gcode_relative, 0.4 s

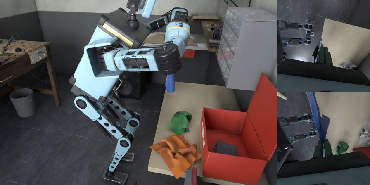R 369 -62 260, -9 11 -99, 100 0 -10, 9. L 372 163 262, -8 -8 -99, 100 -1 -8, 2. Base. Camera 430 -1146 672, -19 85 -49, 97 22 0

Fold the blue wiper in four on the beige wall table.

T1 G91 G1 X-4.6 Y-0.1 Z24.9 A0.0 B0.0 C0.0 S0.0
T2 G91 G1 X-5.3 Y-0.3 Z24.4 A0.0 B0.0 C0.0 S0.0
M100 (base) 0.1 0.0 0.0
